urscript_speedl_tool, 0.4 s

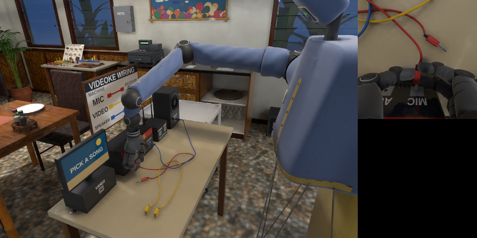R -232 703 983, -3 100 1, -44 -1 -90, 6, tips 0 -16 157, 15 10 159, -15 15 160. Base. Camera 747, -1 42 91, 100 3 0

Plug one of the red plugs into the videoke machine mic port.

speedl(in_tool([-0.031, 0.002, 0.000, 0.00, 0.00, 0.00]), a=5)
rq_move(255)
set_thumb([0.000, 0.000, 0.000])
set_index([0.000, 0.000, 0.000])
set_middle([0.000, 0.000, 0.000])
set_base([0.000, 0.000, 0.000])
